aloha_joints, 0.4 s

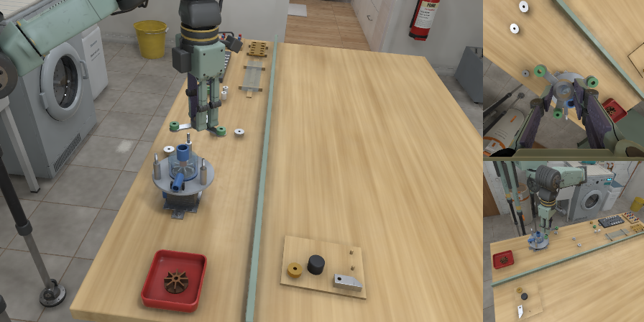R joints -28 113 75 95 66 102 -99, 669 -200 1027, 0 0 -100, 45 -89 0, 36. Torso joints 618. Camera 617 -852 1413, 17 78 -60, 98 -16 6
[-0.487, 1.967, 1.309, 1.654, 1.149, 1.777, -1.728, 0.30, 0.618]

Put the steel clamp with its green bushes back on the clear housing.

[-0.427, 1.968, 1.307, 1.720, 1.132, 1.748, -1.851, 0.00, 0.617]
